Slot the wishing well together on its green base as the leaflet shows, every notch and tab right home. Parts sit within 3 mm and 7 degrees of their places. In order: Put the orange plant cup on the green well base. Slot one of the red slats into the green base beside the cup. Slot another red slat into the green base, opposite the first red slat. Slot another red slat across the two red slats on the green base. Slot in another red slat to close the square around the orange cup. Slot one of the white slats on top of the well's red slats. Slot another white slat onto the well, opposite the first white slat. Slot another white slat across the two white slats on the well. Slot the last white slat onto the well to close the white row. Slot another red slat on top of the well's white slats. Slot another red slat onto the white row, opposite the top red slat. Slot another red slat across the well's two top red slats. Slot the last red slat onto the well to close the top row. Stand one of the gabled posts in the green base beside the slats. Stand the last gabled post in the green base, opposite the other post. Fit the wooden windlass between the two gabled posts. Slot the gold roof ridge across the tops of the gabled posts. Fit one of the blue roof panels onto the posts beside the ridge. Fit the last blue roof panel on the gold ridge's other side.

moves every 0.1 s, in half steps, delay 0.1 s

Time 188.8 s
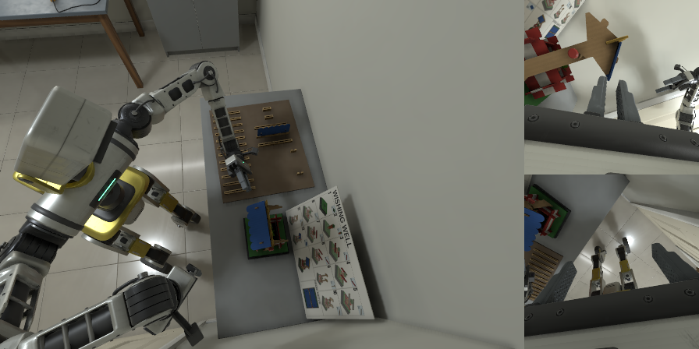C567 R460672248500600500450500414110e395634223 L495730338535480409452412500016e453688431

L493510548470486521500
L493514544470486521500
L493514544469486520500
L493514546469486520500
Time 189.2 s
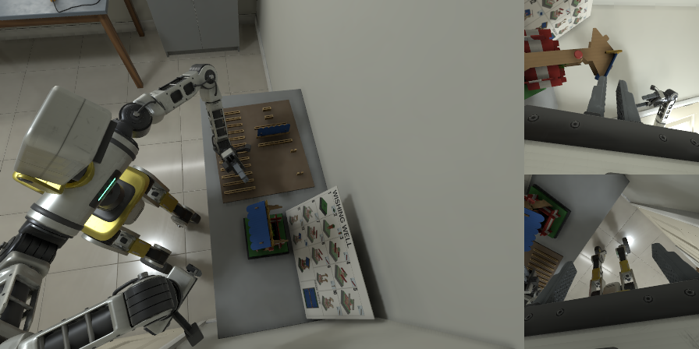C567 R460672248500600500450500414110e395634223 L493732349549468419465407516016e452690432

L493512546469486522500
L493512546469486522500
L493514546470486521500
L493516546470486521500
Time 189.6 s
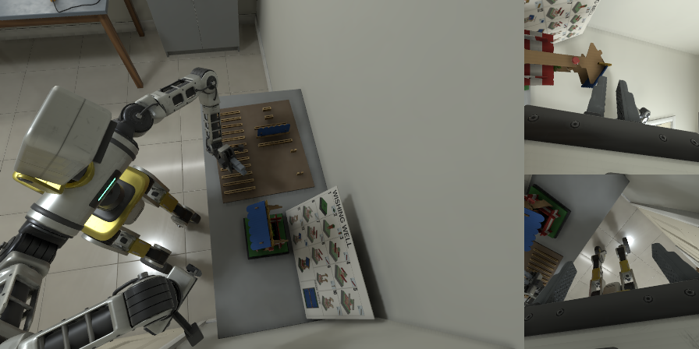C567 R460672248500600500450500414110e395634223 L491735359562460433478409534016e452694430

L492516546469486520500e489524501
L492516546469484520500e487522504
L493516548470484521500
L493516546470486521500
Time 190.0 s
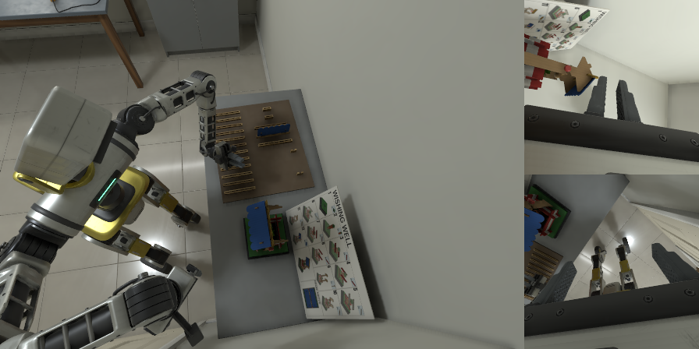C567 R460672248500600500450500414110e395634223 L489739369575457450487416552016e451699430

L494516547470486521500
L493518548470486521500e487512504
L492518546469486520500
L490518547469486520500
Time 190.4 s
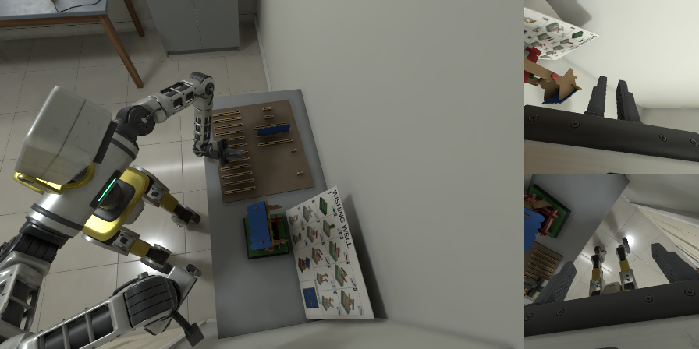C567 R460672248500600500450500414110e395634223 L488743379586461467493427568016e449701431

L492518546470486521500
L490520547470486521500e485500510
L490520547470486521500e483500511
L490520547470486521500
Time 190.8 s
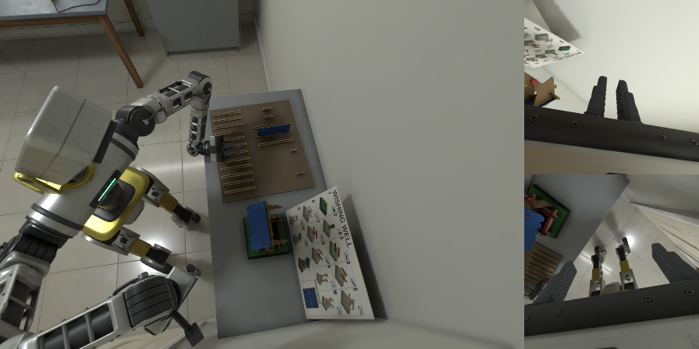C567 R460672248500600500450500414110e395634223 L486747389594469484495444582016e446702432

L492520546470486521500
L492522546470486521500
L490522547470484521500
L489522546470484521500
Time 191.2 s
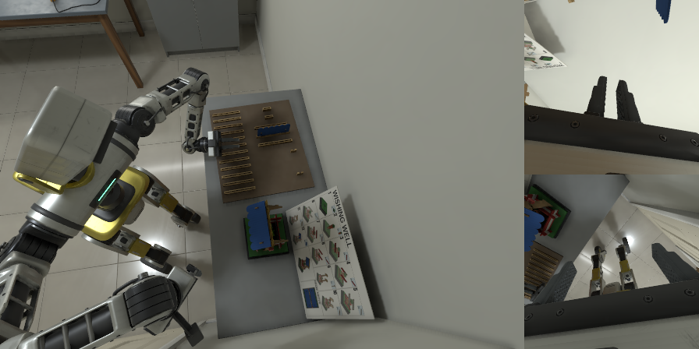C567 R460672248500600500450500414110e395634223 L484751399598483500494462592016e444700435

L489522546470486521500
L489522546470486521500
L491522545470486521500
L501526547470486521500
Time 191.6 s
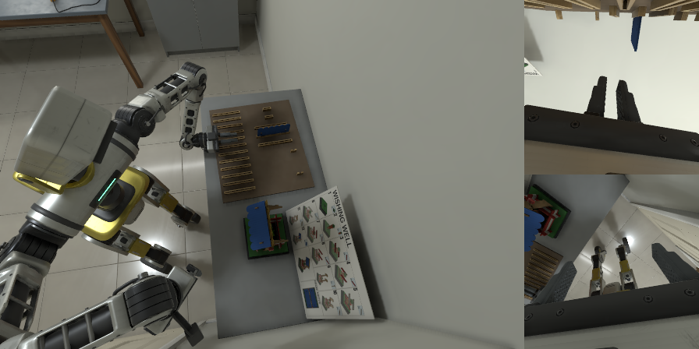C567 R460672248500600500450500414110e395634223 L481756409599500513487482598016e442696437

L519528551470486521500
L545528547475488517500
L579526537487494509500
L588520526496498504500
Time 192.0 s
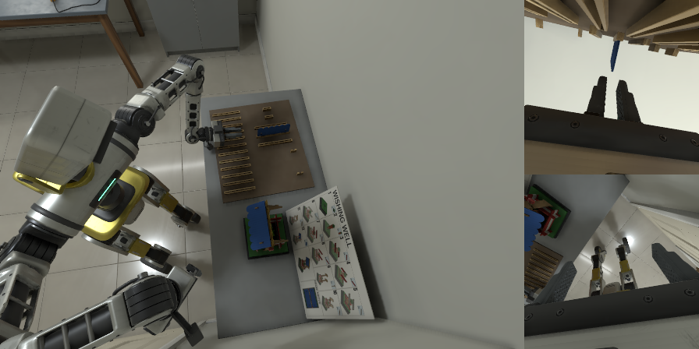C567 R460672248500600500450500414110e395634223 L488762419597516520480500598016e440689439

L573514517
L546508508
L520504504500500500500
L504500500
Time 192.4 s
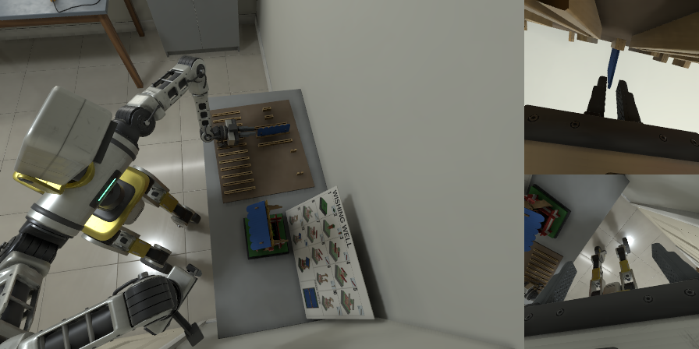C567 R460672248500600500450500414110e395634223 L501764422596517520479500598016e441689439

hold
hold
L521506505501500502504
L538512510
L530508507
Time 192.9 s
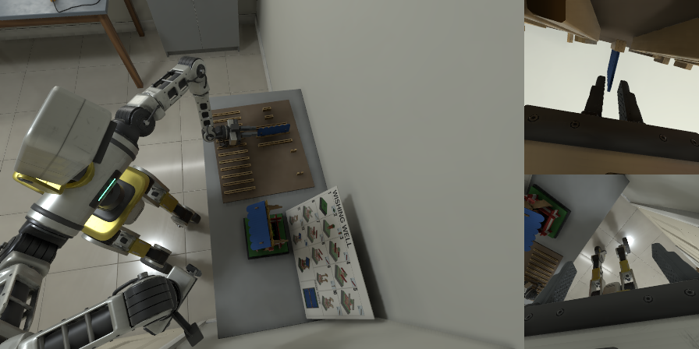C567 R460672248500600500450500414110e395634223 L504765423596517520479500598020e442689439

L510504502
hold
hold
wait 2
L500498500500500500480
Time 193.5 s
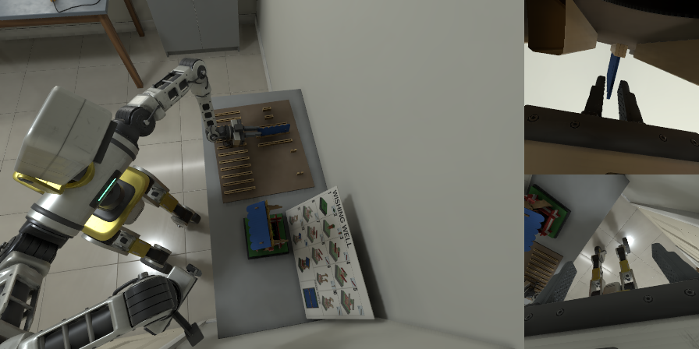C567 R460672248500600500450500414110e395634223 L507766424596518520479500598020e442690438

hold
hold
hold
L500486500
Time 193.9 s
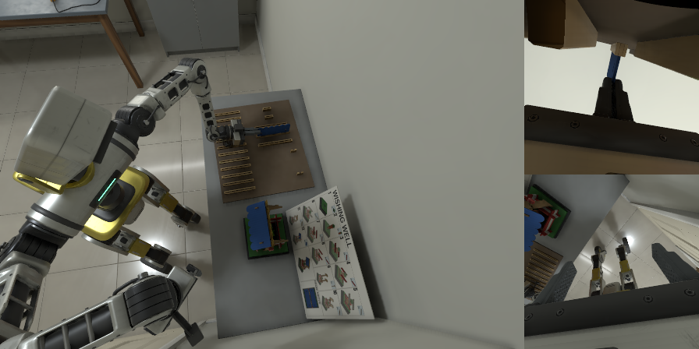C567 R460672248500600500450500414110e395634223 L507766424596518520479500598003e442690438

L500458500
L513440491492504502500
L534434479480508505500
L549440469472512507500
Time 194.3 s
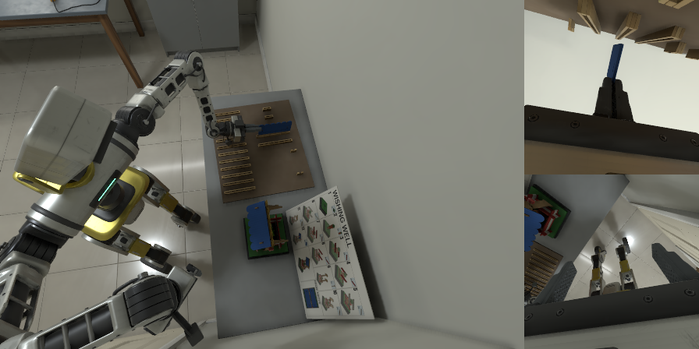C567 R460672248500600500450500414110e395634223 L509757422596520518481504598003e440683440

L553446463469514509500
L549448460467514510500
L546446457466516512500
L539444456467518514500e469470509
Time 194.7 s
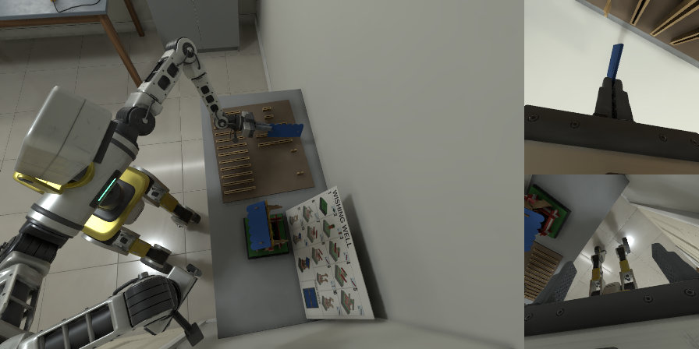C567 R460672248500600500450500414110e395634223 L520745414596529503489526596003e435673442

L529444455470518515500
L518444455470516517500
L512448456471516519500
L506452459471516519500
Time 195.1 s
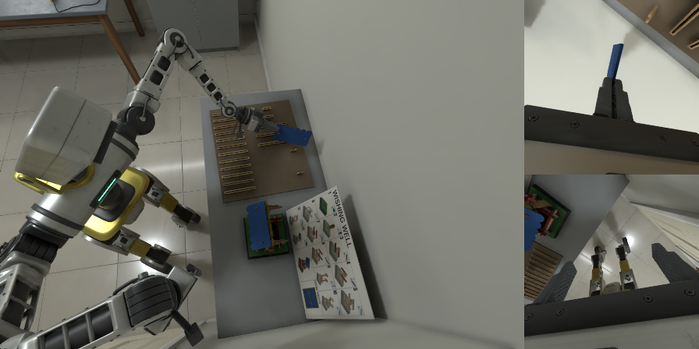C567 R460672248500600500450500414110e395634223 L526733405591538484496547588003e429667444

L500456460469516520500
L495460462469516520500
L493466463471516519500
L494470465471514519500
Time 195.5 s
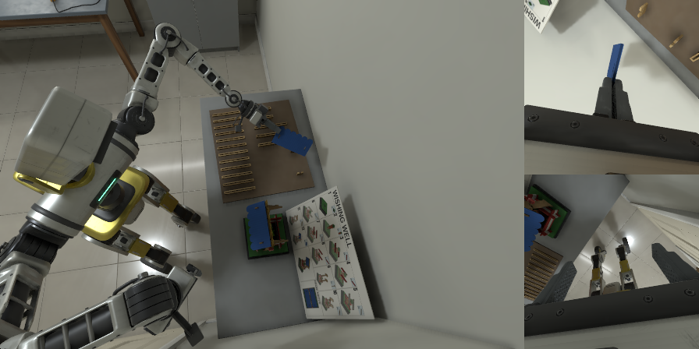C567 R460672248500600500450500414110e395634223 L525724397582545464498565576003e425663444

L494474465469514520500
L493478463469514520500
L493482463469514520500
L497484462469516520500
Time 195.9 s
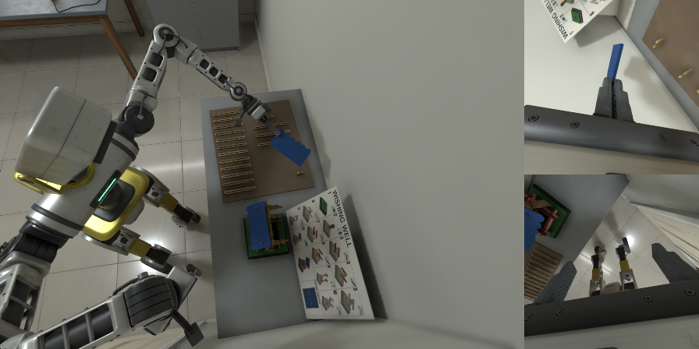C567 R460672248500600500450500414110e395634223 L524719389571546446495579561003e424664445

L498486461470516517500
L501488457470516517500
L503488456470516517500
L507488454471516519500
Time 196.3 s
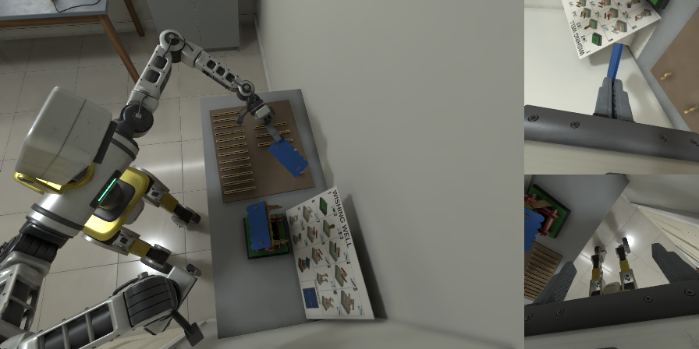C567 R460672248500600500450500414110e395634223 L524715380557540429489590542003e428669444

L509490451471516519500
L511492445471516519500
L512494443471518519500
L515496439473518518500
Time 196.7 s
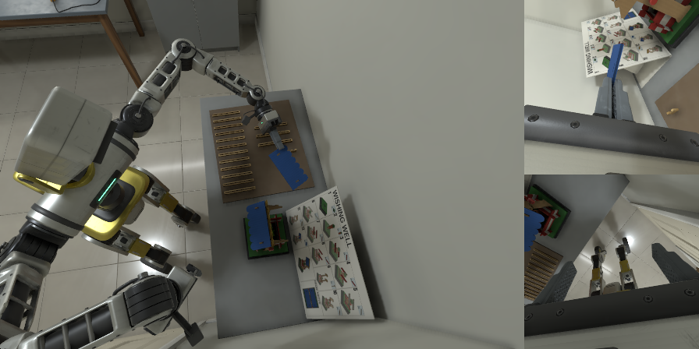C567 R460672248500600500450500414110e395634223 L526714369542530415480595524003e437676442

L516498437473518518500
L516500432474520520500
L516502428474520520500
L513504422474518520500
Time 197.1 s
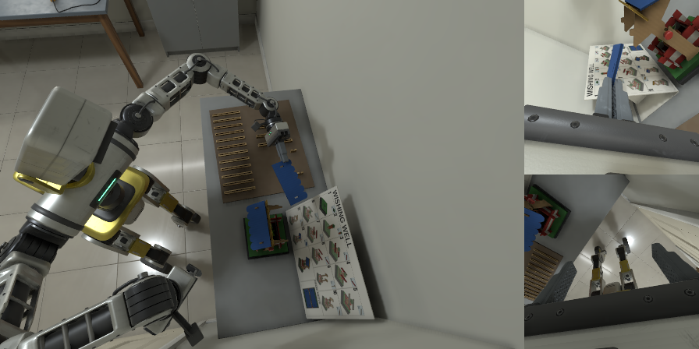C567 R460672248500600500450500414110e395634223 L529713355526517405469595509003e449684435

L509508420475518521500
L507512414476520523500
L505514411478520522500e553540427
L499520416478518520500e545536429
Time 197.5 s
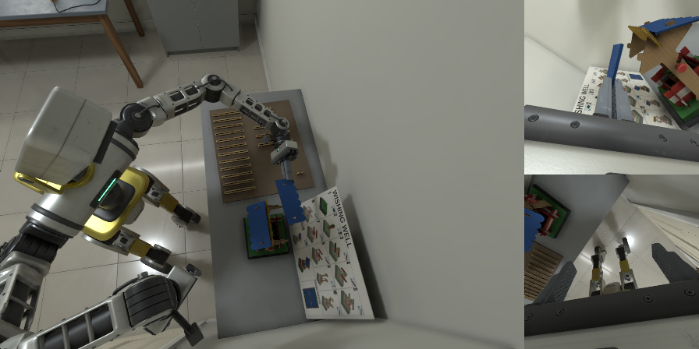C567 R460672248500600500450500414110e395634223 L531715337510501400455589497003e461694423

L490528425482516518500
L482534446487510513500
L480534472495504507500
L483526493
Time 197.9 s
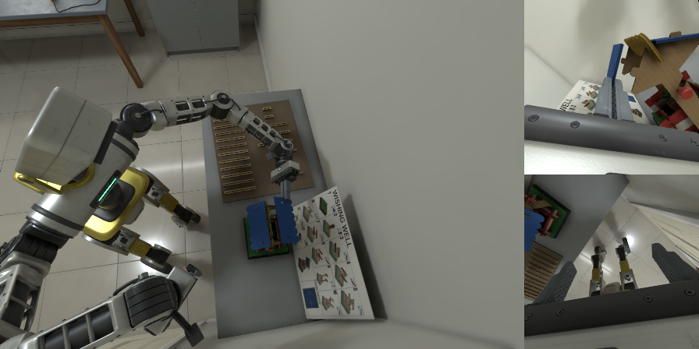C567 R460672248500600500450500414110e395634223 L529721323500490401444582492003e468702409

L491512500500500500500
hold
L500500500
hold
L497502499
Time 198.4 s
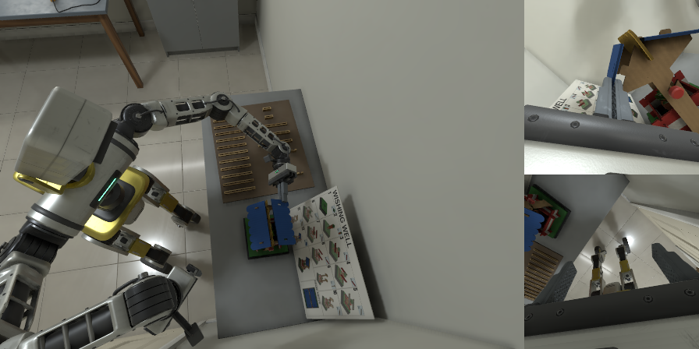C567 R460672248500600500450500414110e395634223 L527724323500490401444582492003e467704409

L496504500
L493506499
L493508499
L493510499
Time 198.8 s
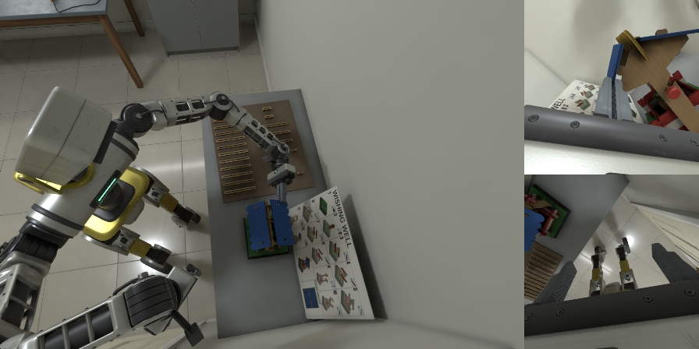C567 R460672248500600500450500414110e395634223 L526725323500490401444582492003e467704410

L496510500
L496508500
L495506498
L496506500
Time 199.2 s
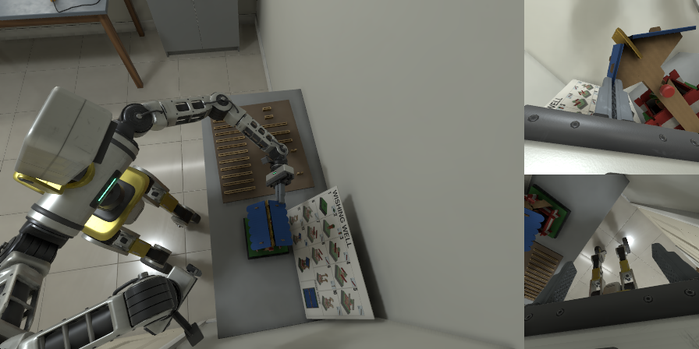C567 R460672248500600500450500414110e395634223 L525726322500490401444582492003e466705410

L498502501
hold
L500500500
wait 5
L500500500500500500513
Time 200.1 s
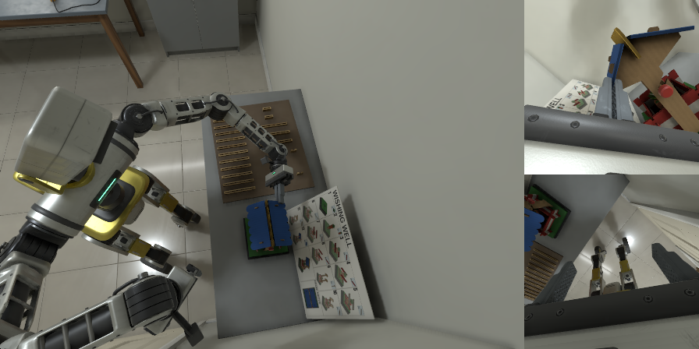C567 R460672248500600500450500414110e395634223 L524727322500490401444582492003e466705410

hold
hold
hold
L501502511
L502504535
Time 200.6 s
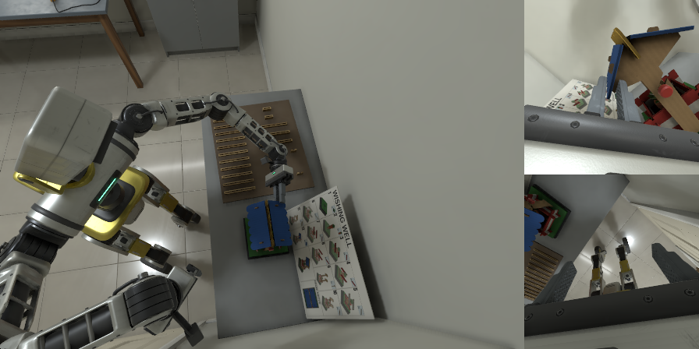C567 R460672248500600500450500414110e395634223 L524727322500490401444582492016e466705410

L501506562
L499508583
L498508586
L501506569
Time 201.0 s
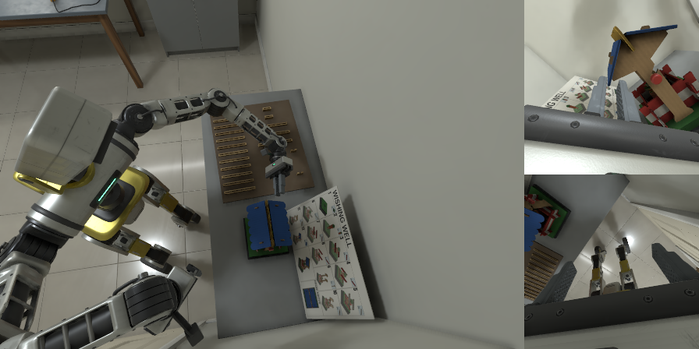C567 R460672248500600500450500414110e395634223 L524728334500490400444582492016e464704415

L502506544
L501502520
hold
hold
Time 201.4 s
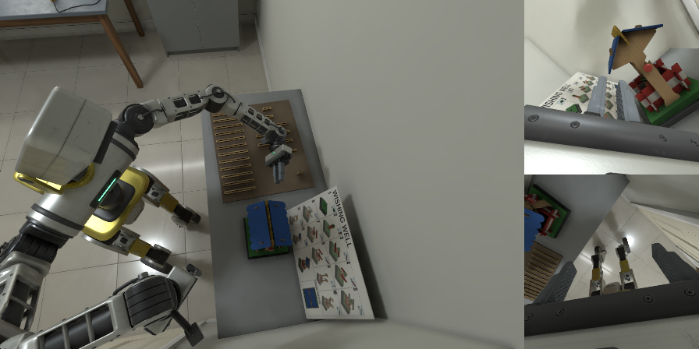C567 R460672248500600500450500414110e395634223 L524729345500490401444582491016e462703418

hold
hold
hold
hold
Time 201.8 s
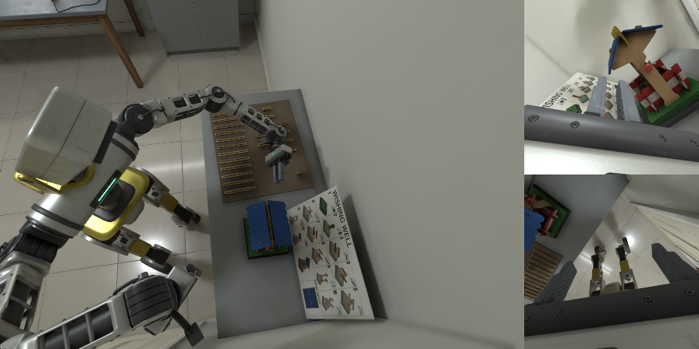C567 R460672248500600500450500414110e395634223 L524729345500490401444582492016e462703418

hold
hold
hold
hold
